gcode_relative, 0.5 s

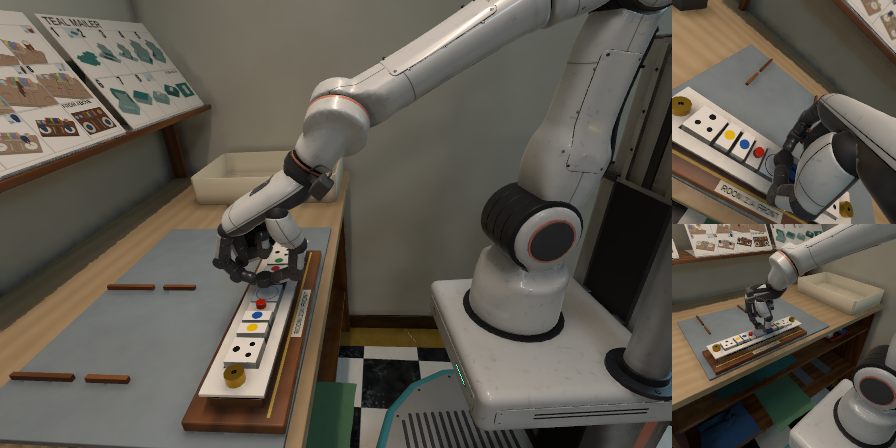R 500 34 86, 1 -1 -100, 100 -9 1, 11, tips 25 43 154, 25 87 156, 9 64 89, -15 60 80, -31 59 73. Base. Camera 371 519 429, 1 -90 -45, -100 2 -6

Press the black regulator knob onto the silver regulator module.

G91 G1 X-0.3 Y0.7 Z-2.8 A0.0 B0.0 C0.0 S0.0
